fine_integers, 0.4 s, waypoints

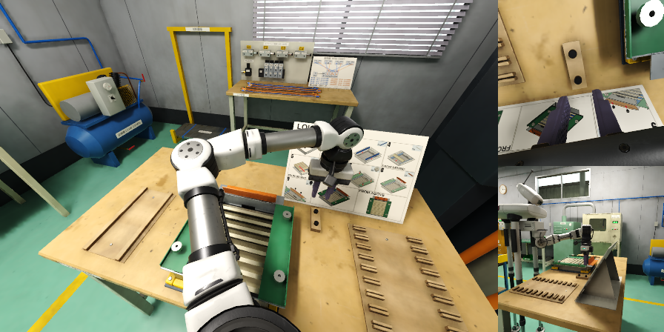R 648 -234 113, 1 0 -100, 21 98 0, 30. Base. Head 0 39. Camera 255 0 549, 78 0 -63, 0 -100 0
64810,-23410,11345,3311,31181,2,3034,0,0,0,-9,6815

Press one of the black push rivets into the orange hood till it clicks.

64854,-24003,7001,4084,31136,81,3034,0,-2,1,-14,6813
